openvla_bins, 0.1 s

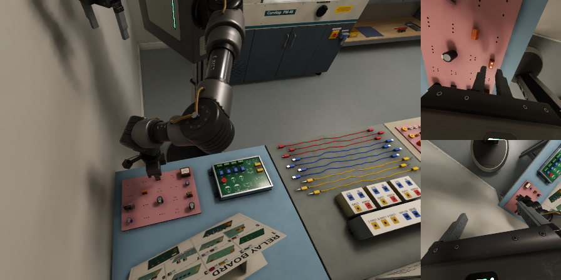R -300 -330 603, -5 60 80, 88 40 -25, 110. L -214 133 821, -5 60 80, -24 -78 57, 22. Camera 813, 5 -60 -80

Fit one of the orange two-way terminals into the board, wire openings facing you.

128 128 128 128 128 128 255 127 128 128 128 128 128 50
